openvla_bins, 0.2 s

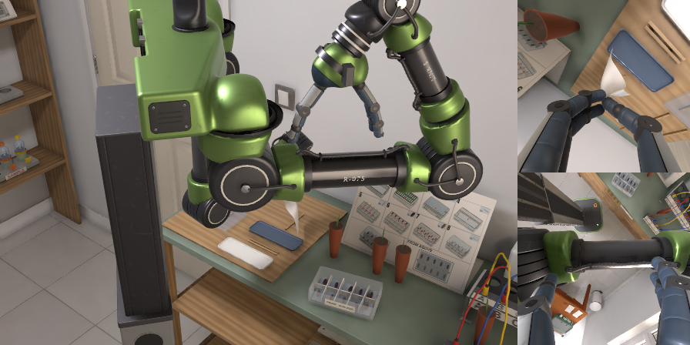R 129 -71 1012, 0 85 53, 98 -11 18, 126, tips 0 -75 146, 12 74 147, -12 74 147. L 107 72 1928, 29 64 71, -96 18 23, 0, tips 0 6 144, 12 -6 145, -12 -5 145. Base. Camera 2128, 0 -84 -54

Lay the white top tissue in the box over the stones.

128 128 128 128 128 128 255 128 128 128 128 128 128 128 128 128 125 132 116 126 108 73 0 128 128 128 128 128 128 128 128 128 128 128 128
